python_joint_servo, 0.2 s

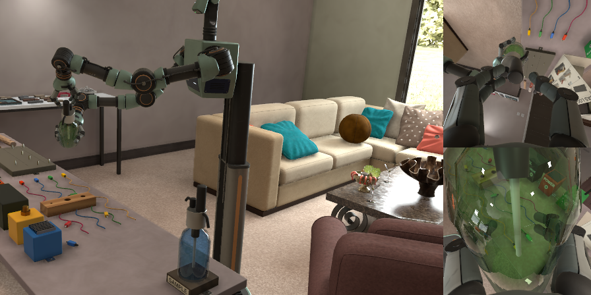R joints 40 4 49 53 -75 -2, 686 -109 196, 29 72 -63, 96 -23 18, 61, tips 0 -43 144, 12 35 145, -12 36 145. L joints 68 -9 40 33 -101 -137, 685 10 390, -1 -58 -81, 90 35 -27, 39, tips 0 29 146, 12 -28 147, -12 -28 147. Torso joints 917. Base. Camera 637 1938 720, -32 -91 -26, -95 31 7
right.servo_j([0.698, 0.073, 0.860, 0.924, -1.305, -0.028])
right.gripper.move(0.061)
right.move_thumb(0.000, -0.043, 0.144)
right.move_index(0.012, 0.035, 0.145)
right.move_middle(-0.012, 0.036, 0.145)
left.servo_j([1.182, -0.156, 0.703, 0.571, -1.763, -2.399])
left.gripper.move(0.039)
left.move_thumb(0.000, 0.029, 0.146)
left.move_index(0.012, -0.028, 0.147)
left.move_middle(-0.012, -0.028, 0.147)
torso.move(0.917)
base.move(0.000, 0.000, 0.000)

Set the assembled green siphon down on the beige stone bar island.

right.servo_j([0.639, 0.077, 0.924, 0.964, -1.351, -0.082])
right.gripper.move(0.046)
right.move_thumb(0.000, -0.012, 0.138)
right.move_index(0.012, 0.011, 0.141)
right.move_middle(-0.012, 0.014, 0.141)
left.servo_j([1.136, -0.117, 0.850, 0.594, -1.840, -2.380])
left.move_thumb(0.000, 0.029, 0.145)
left.move_index(0.012, -0.028, 0.146)
left.move_middle(-0.012, -0.028, 0.146)
